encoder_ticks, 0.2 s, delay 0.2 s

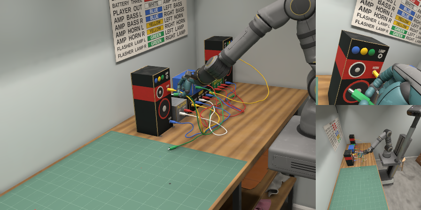R joints -15 12 3 123 77 -30 -19, 549 73 191, 50 21 -84, 67 -71 22, 2, tips 16 27 90, 15 48 92, 5 37 54. Torso joints 546. Base. Camera -141 1214 664, 53 -77 -35, -84 -54 -7
1882,2186,2079,3445,2929,1709,1826,2,16,27,90,15,48,92,5,37,54,546,0,0,2048

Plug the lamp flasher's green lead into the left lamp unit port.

1905,2208,2080,3337,3231,1615,1698,0,16,32,88,16,44,90,5,37,54,546,0,0,2048
